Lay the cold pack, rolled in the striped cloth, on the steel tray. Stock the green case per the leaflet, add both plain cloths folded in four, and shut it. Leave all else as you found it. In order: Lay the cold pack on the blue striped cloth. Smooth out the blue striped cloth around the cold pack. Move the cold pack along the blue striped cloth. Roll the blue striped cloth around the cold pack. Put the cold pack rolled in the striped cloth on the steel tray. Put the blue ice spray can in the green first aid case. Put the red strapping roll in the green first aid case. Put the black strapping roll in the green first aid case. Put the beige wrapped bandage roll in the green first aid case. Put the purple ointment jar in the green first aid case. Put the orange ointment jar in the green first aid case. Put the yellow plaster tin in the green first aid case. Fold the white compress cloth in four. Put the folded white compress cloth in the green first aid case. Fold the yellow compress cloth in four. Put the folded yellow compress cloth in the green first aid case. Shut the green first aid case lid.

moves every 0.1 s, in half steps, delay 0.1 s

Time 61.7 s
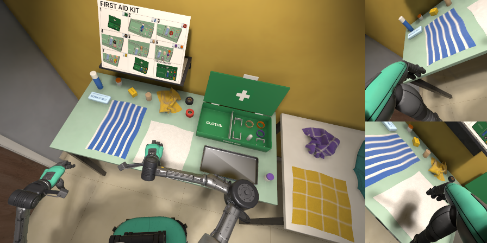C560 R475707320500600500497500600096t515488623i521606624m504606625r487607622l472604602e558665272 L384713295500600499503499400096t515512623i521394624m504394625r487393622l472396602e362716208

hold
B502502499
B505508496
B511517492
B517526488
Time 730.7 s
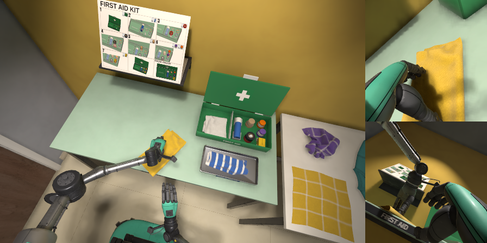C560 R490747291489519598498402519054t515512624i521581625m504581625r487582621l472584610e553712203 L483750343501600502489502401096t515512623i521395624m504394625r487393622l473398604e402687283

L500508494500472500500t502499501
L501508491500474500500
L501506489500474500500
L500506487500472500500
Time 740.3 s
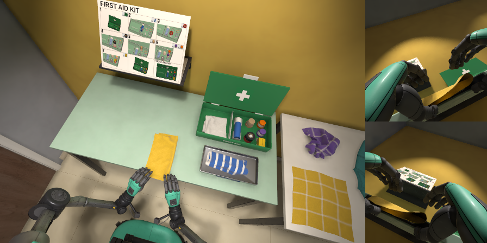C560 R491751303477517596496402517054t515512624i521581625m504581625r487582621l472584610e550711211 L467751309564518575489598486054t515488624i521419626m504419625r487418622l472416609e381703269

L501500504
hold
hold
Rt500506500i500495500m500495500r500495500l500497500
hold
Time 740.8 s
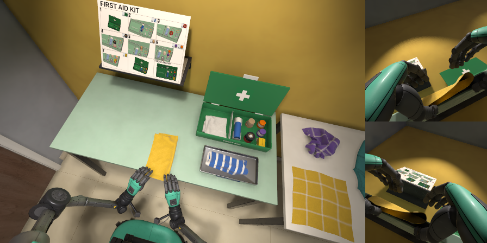C560 R491751303477517596496402517052t515513624i521580625m504580625r487581621l472583610e550711211 L468751309564518575489598486054t515488624i521419626m504419625r487418622l472416609e381703269

Ri500495500m500495500r500495500l500497500
Rt500504500i500495500m500495500r500495500l500497500
Rt500504500i500495500m500495500r500495500l500497500
Ri500495500m500495500r500495500l500497500
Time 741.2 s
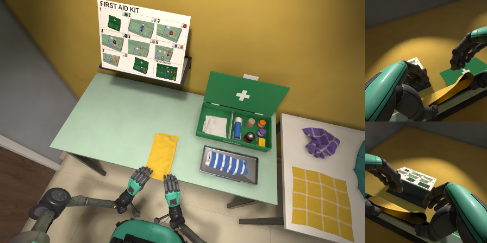C560 R491751303477517596496402517039t515519624i521573625m504573625r487574621l472579610e550711211 L468751309564518575489598486054t515488624i521419626m504419625r487418622l472416609e381703269

Rt500504500i500495500m500495500r500495500l500497500
Rt500504500i500495500m500495500r500495500l500497500
Rt500504500i500495500m500495500r500495500l500497500
Rt500504500i500495500m500495500r500495500l500497500
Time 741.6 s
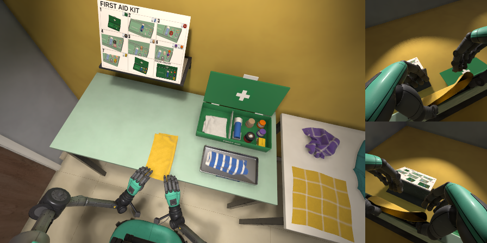C560 R491751303477517596496402517028t515524624i521567625m504567625r487568621l472575610e550711211 L468751309564518575489598486054t515488624i521419626m504419625r487418622l472416609e381703269

Rt500504500i500495500m500495500r500495500l500496500
Rt500504500i500495500m500495500r500495500l500496500
Rt500505500i500495500m500495500r500495500l500496500
Rt500505500i500495500m500495500r500495500l500495500
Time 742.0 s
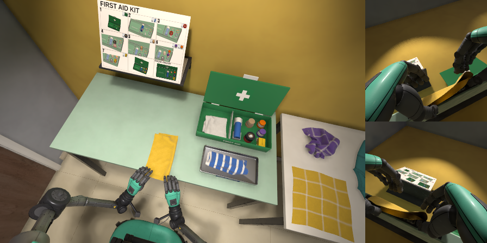C560 R491751303477517596496402517018t516528624i521561626m504561625r487561621l472570610e550711211 L468751309564518575489598486054t515488624i521419626m504419625r487418622l472416609e381703269

Rt499505500i500495500m500495500r500495500l500494500
Rt499505500i500494500m500495500r500495500l501494500
Rt500505500i500494500m500495500r500495500l501494499
Rt500505500i500494500m500495500r500495500l500494500
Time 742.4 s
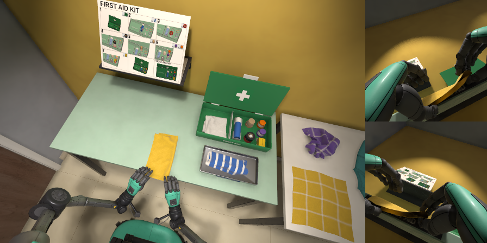C560 R491751303477517596496402517005t515534625i521555626m504555626r487555622l473563609e550711211 L468751309564518575489598486054t515488624i521419626m504419625r487418622l472416609e381703269

Rt500505500i500494499m500494500r500495500l500494500
Rt500505500i500494499m500494500r500495500l500495500
Rt500506500m500495500r500495500l500494500
Rt500508499l500494500
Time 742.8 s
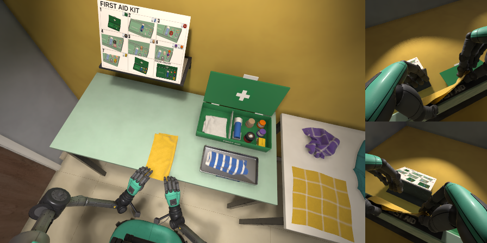C560 R491751303477517596496402517000t514536626i521550626m504550627r487549622l472556609e550711211 L468751309564518575489598486054t515488624i521419626m504419625r487418622l472416609e381703269

Rt501509497i499496498m500496498l500493500
Rt503519493i499491496m501493496
Rt504528488i498486494m501491495
Rt505532486i498485493m501491495
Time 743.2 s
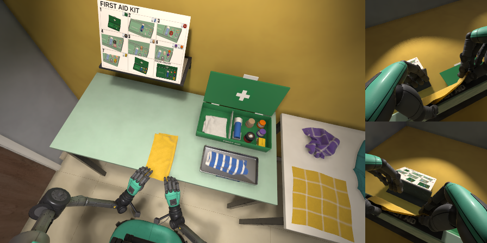C560 R491751303477517596496402517000t513536626i520549625m503548626r487547622l472549609e550711211 L468751309564518575489598486054t515488624i521419626m504419625r487418622l472416609e381703269

hold
R501498502
hold
hold
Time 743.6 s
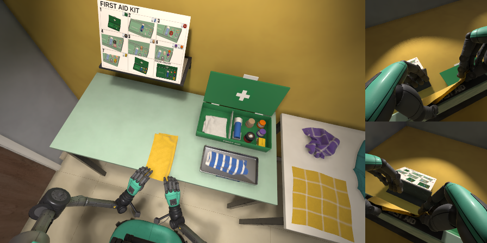C560 R491751303477517596496402517000t513539625i523548625m502548626r487547622l472549609e550711211 L468751309564518575489598486054t515488624i521419626m504419625r487418622l472416609e381703269

Rt505526489i497487494m503492496
Rt504519493i497491496m503494497
Rt504515495i499492497m502495498
hold
hold
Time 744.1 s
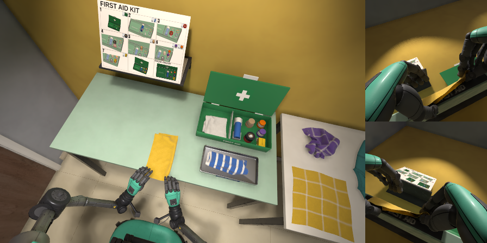C560 R491751303477517596496402517000t513538625i520550626m504549627r487547622l472549609e550711211 L468751309564518575489598486054t515488624i521419626m504419625r487418622l472416609e381703269

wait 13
R500498500
R500496500 L504502499
R500494500 L506504498
R500494500t502517495 L508502498
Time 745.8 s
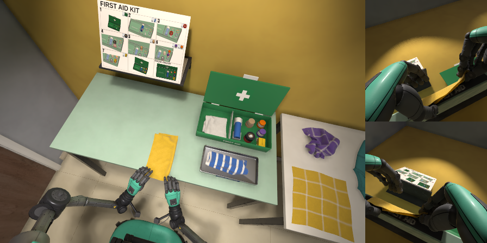C560 R491750303477517596496402517000t514538625i521550625m503548626r487547622l472549609e550711211 L468752309564518575489598486054t515488624i521419626m504419625r487418622l472416609e382703269

R500494500i499491496 L508500499
R500494500t503518494i499490496m501494497 L508500499
R500494500t502516495i499491497m501494497 L508500498
R500494500 L508498498
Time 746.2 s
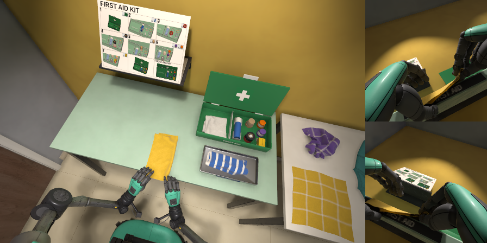C560 R491749303477517596496402517000t514539625i522550626m504549627r487547622l472549609e551711211 L470752309564518575489598486054t515488624i521419626m504419625r487418622l472416609e383704269

Rt502517494i498490496 L506498498
hold
Rt502518493i498490496 L502500499
Rt502519493
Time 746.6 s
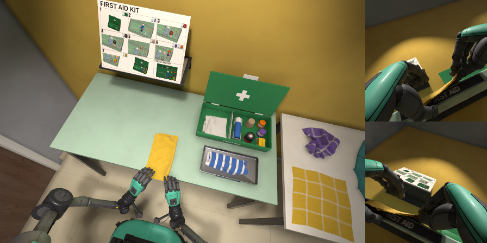C560 R491748303477517596496402517000t514538625i522549625m504549627r487547622l472549609e551711211 L471752309564518575489598486054t515488624i521419626m504419625r487418622l472416609e383704269

L500500500
Rt503520493i498490496 Lt500495500i500505500m500505500r500505500l500504500
Rt503521492m501494496 L497498499
Ri498489495 L497496499t500495500i500505500m500505500r500505500l500504500
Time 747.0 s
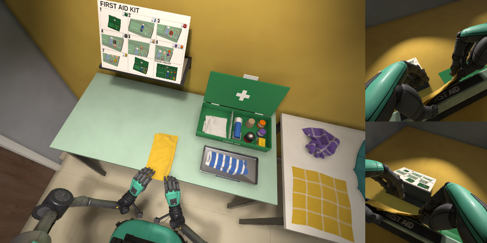C560 R491748303477517596496402517000t514538625i521549625m504548627r487547622l472549609e551711211 L471752309564518575489598486049t515486624i521421626m504421625r487420622l472418609e383704269

Rt503522492 L497494499t500496500i500505500m500505500r500506500l500504500
Ri499488495m501493496 L497494499t500496500i500506500m500505500r500506500l500504500
Li500506500m500505500r500506500l500504500
Rt503523491 L499496498t500496500i500506500m500505500r500506500l500504500
